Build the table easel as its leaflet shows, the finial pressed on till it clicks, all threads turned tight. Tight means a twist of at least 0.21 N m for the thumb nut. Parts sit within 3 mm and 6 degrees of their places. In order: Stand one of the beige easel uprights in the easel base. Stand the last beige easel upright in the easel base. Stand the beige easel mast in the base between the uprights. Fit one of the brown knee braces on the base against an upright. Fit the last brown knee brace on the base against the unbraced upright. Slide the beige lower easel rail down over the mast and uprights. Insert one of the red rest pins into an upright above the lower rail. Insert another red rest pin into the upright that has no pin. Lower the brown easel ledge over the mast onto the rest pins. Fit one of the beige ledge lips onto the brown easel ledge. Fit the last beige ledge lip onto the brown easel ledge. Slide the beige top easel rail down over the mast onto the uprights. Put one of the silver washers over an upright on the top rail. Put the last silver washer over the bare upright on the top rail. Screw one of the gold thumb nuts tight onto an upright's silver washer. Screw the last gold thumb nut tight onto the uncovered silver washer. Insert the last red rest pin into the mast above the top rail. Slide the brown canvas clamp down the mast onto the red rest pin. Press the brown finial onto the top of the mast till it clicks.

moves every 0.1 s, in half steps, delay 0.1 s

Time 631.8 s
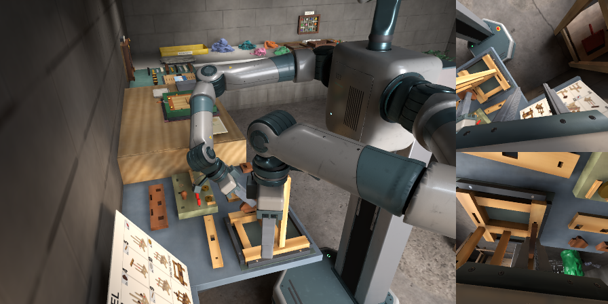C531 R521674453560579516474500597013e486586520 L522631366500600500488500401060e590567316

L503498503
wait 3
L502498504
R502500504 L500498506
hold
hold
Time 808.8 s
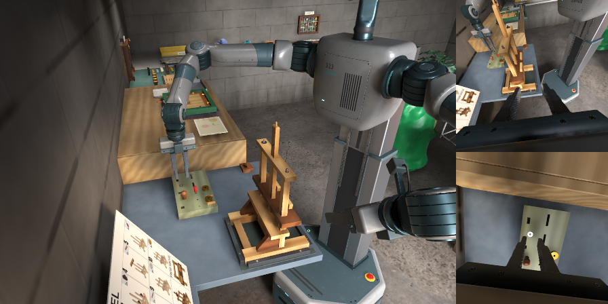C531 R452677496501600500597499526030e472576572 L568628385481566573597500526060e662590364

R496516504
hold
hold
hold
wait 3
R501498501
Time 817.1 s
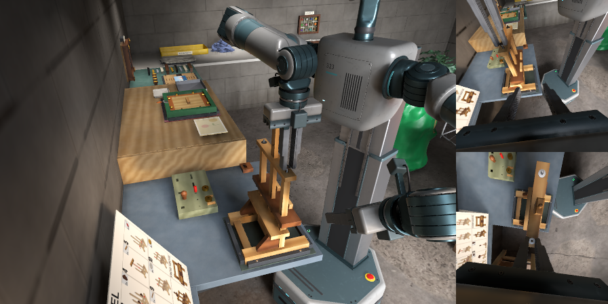C531 R540613414500600500597500526016e510537494 L568628385481566573597500526060e662590364

hold
R499500504
R497502503
R497506503
R500510503
R500512503
R502512504
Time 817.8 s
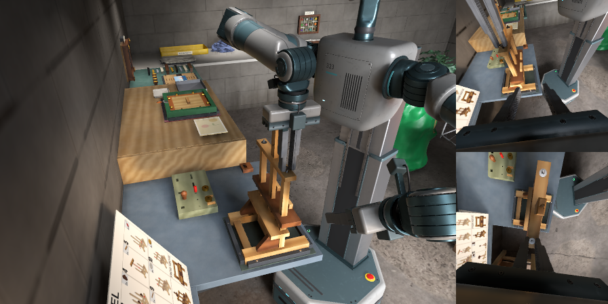C531 R540614414500600500597500526016e510538494 L568628385481566573597500526060e662590364

R502512504
R502510504
hold
hold
R500500503500500500511
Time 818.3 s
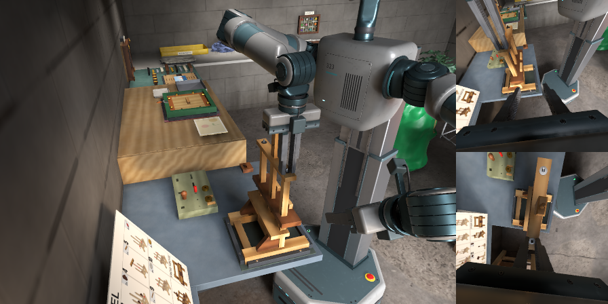C531 R540616414500600500597500526016e510539494 L568628385481566573597500526060e662590364

hold
hold
R500494503
R500482503
R493460504
R483436506499500501500
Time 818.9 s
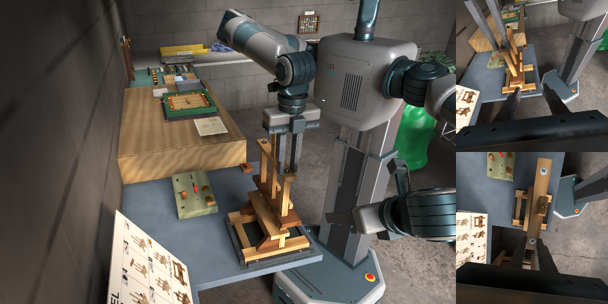C531 R539615414500600500597500526027e510538494 L568628385481566573597500526060e662590364

R459426516
R433428530496502502500
R408446544e460478556
R390466558496502502510
R386492568499502501500
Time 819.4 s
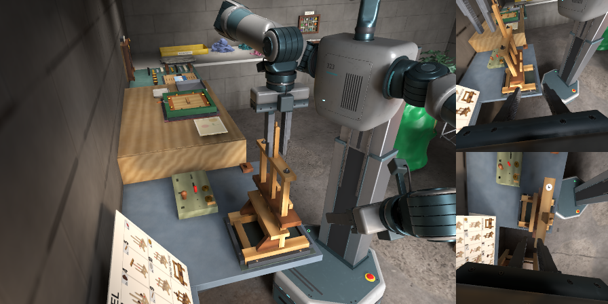C531 R527602418499600498597501525027e504532504 L568628385480566573597500526060e662590364

R387512572499502501500
R393534572
R400554573
R408574570500500503500
R418588568
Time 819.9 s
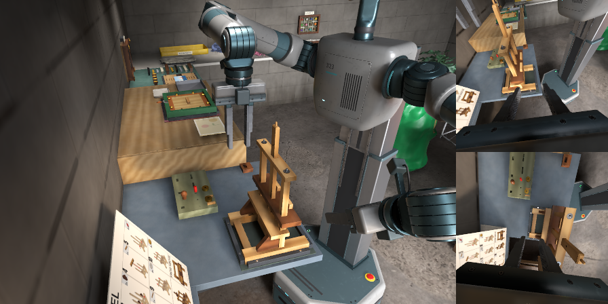C531 R504607432499600497597502524037e490537520 L568628385481566573597500526060e662590364

R429598565e456552552
R436604564e460554548
R446610562
R453614563
R459618563
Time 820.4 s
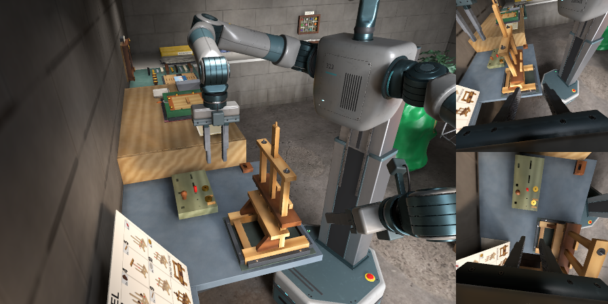C531 R490629445498600497597503524037e481548532 L568628385481566573597500526060e662590364

R463618564503500500500
R470618566
R475618567501498499500
R480618570501498499500e480566539
R483618573501498499500e482564539
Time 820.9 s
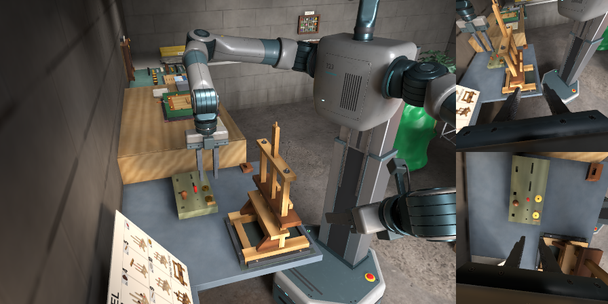C531 R483654458498600498597502525037e475562542 L568628385481566573597500526060e662590364

R490610568501498499500e487558534
R493600560501498499500
R497574544501498499500
R499548527
R502524513
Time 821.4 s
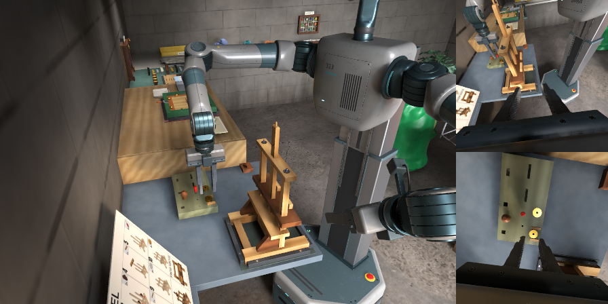C531 R480675470500600500597500526037e473572548 L568628385481566573597500526060e662590364

R502512507
hold
hold
hold
R500498503
hold
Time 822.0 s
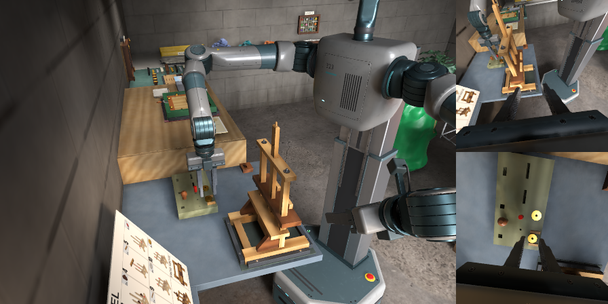C531 R480678471500600500597500526037e473573548 L568628385481566573597500526060e662590364

hold
R500504503
R500510503
R502520504
R502528504
R503530506
R502528504
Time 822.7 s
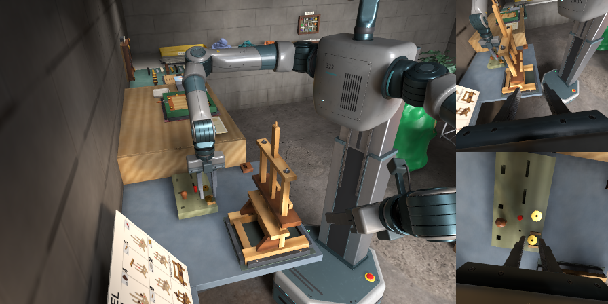C531 R480682471500600500597500526037e473576547 L568628385481566573597500526060e662590364

R500520503
R500514503
hold
hold
hold
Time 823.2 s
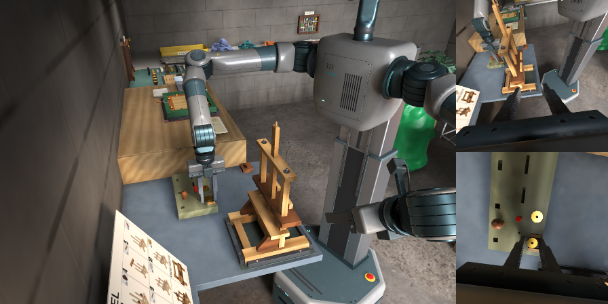C531 R480685471500600500597500526037e473578547 L568628385481566573597500526060e662590364

R500498503500500500463
hold
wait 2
R503492503
R503482503
R504460498499498499500
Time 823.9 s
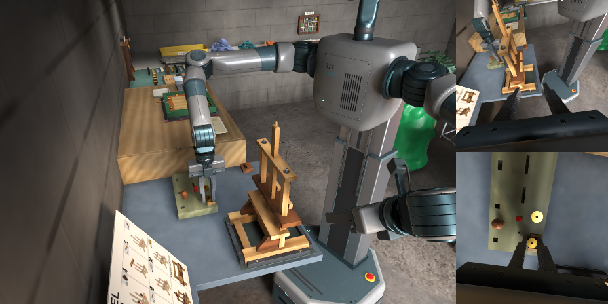C531 R480685471500600500597500526026e473578547 L568628385481566573597500526060e662590364

R507434490499494499500
R511410480499490499500e503448494
R518390470497484497500e505436489
R526380464497478497500
R532376461497474497500
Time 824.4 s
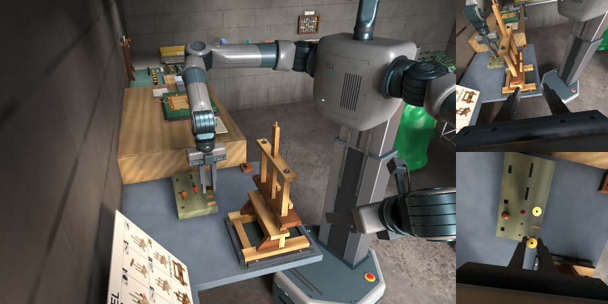C531 R483667466501600498594500534026e474567547 L568628385481566573597500526060e662590364

R535374464496474499500
R536374468496474499500
R539372474497472497500
R543372478499470499500e517436485
R548374482499470499500e519434483
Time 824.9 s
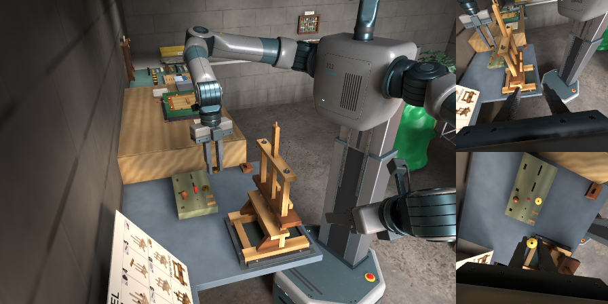C531 R491640459503600496585500552026e476554544 L568628385481566573597500526060e662590364

R553376485500470500500
R559380490500468500500
R566382491501466501500
R579394495501466501500
R592412497503466503500
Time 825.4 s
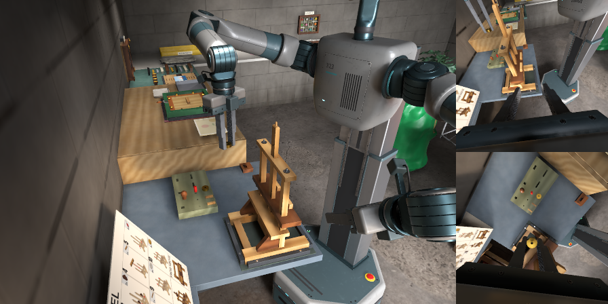C531 R503615456502600497571500571026e481540541 L568628385481566573597500526060e662590364

R605440498503466503500e532454458
R613466497503466503500
R606492499503470503500
R586512499503476503500
R558520503
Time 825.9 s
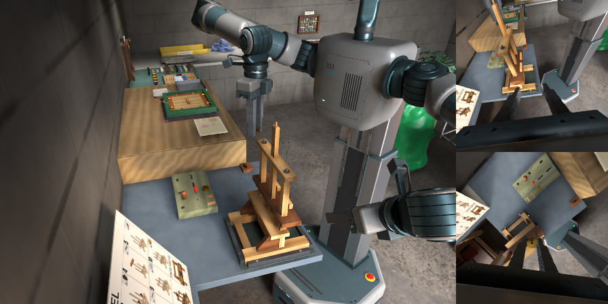C531 R525609455500600500553500585026e487533532 L568628385481566573597500526060e662590364

R530520504500492500500
R513514504
hold
hold
hold
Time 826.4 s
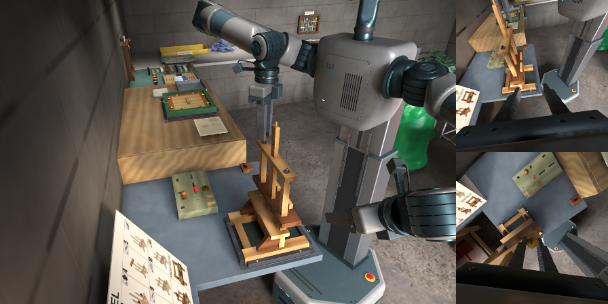C531 R529612455500600500550500587026e488534530 L568628385481566573597500526060e662590364

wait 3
R499500504
R500502503
R500508503
R500510503
R500512503
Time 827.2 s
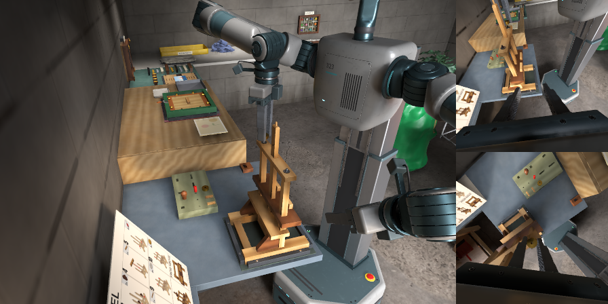C531 R529613455500600500550500587026e488534529 L568628385481566573597500526060e662590364

R502512504
R502508504
hold
R500498503
R500498503
